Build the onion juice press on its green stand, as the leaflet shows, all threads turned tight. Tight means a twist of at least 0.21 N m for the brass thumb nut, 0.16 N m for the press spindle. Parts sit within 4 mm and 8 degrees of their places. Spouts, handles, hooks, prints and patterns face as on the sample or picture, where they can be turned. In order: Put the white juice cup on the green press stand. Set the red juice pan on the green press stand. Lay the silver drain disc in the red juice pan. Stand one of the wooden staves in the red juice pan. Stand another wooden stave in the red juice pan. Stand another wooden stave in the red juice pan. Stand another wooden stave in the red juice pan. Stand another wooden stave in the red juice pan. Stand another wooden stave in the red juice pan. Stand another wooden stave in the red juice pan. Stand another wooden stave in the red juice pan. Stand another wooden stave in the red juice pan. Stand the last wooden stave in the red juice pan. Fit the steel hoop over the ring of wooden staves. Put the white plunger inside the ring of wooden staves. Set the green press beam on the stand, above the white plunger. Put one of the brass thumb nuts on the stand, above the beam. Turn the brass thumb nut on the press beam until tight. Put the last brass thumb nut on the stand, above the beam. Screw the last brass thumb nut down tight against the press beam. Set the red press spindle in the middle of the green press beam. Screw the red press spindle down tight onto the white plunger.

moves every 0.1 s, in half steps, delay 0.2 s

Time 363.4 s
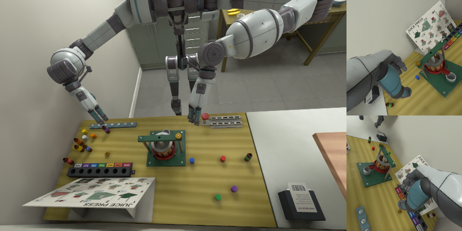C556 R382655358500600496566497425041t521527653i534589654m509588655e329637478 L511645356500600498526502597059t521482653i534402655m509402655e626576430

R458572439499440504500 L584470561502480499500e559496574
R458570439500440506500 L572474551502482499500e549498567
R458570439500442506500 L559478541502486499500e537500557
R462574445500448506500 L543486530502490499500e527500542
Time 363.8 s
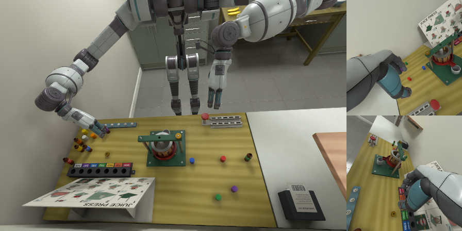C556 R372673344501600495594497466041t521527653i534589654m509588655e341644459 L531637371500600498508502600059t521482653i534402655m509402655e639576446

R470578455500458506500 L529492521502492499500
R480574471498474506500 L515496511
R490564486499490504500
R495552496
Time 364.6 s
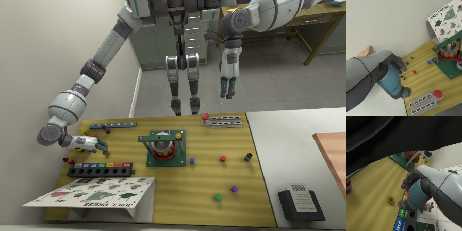C556 R365697334501600495600499498041t521527653i534589654m509588655e355645441 L537635376500600499503501600059t521482653i534402655m509402655e644576453

R500500500 L500500500
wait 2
L500502500
L500506500
L500508500
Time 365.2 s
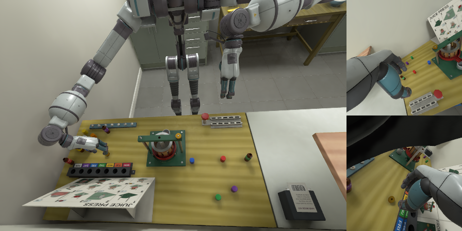C556 R365698334500600495600500497041t521527653i534589654m509588655e355645441 L538635376500600499503501600059t521482653i534402655m509402655e644576453

L500508500
hold
hold
hold
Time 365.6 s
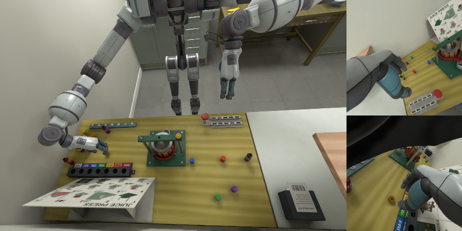C556 R365698334500600495600500497041t521527653i534589654m509588655e355645441 L538637376500600500503500600059t521482653i534402655m509402655e644577453

R499512504502498501500
R500524508504500501500
R499534510504500499500
R499534510504500499500
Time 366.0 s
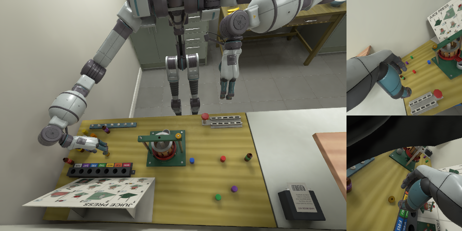C556 R365700335500600497600500498041t521527653i534589654m509588655e355646441 L538636376500600500503500600059t521482653i534402655m509402655e644577453

R499530510504500499500
R500522508504500501500
L500500500
R500502500
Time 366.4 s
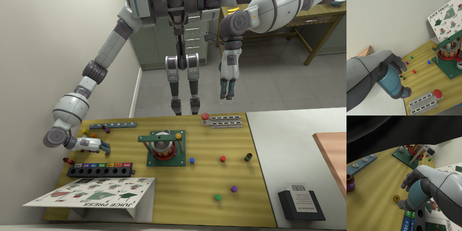C556 R365707337500600500600500498041t521527653i534589654m509588655e356648441 L537636376500600500503500600059t521482653i534402655m509402655e644577453

hold
hold
R498516501500506500500
R498530501500510500500
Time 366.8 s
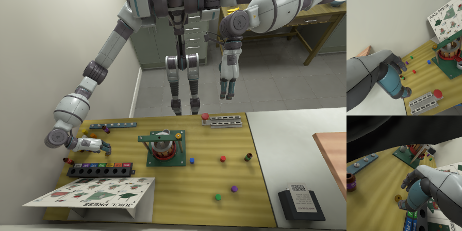C556 R365707337500600500600500497041t521527653i534589654m509588655e357648441 L538636376500600499503501600059t521482653i534402655m509402655e644577453

R497540503501510498500
R499540502500506500500
R500536500
R501526498
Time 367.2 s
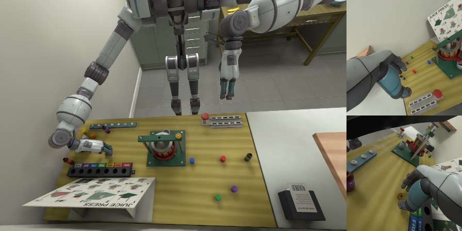C556 R364716337500600500600500491041t521527653i534589654m509588655e357651442 L537636376500600499503501600059t521482653i534402655m509402655e644577453

R500514500
hold
hold
hold
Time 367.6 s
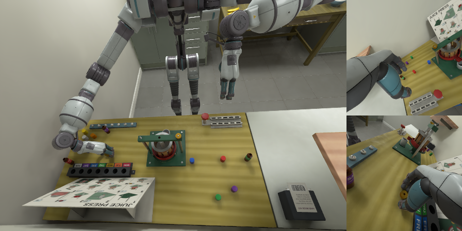C556 R364718337500600500600500491041t521527653i534589654m509588655e359652442 L538636376500600499503501600059t521482653i534402655m509402655e644577453

R500502500
R500504500
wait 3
R500502500t500502500i500499500m500498500
Rt500506500i500495500m500495500
Rt500509500i500492500m500491500
Rt500512500i500490500m500490500
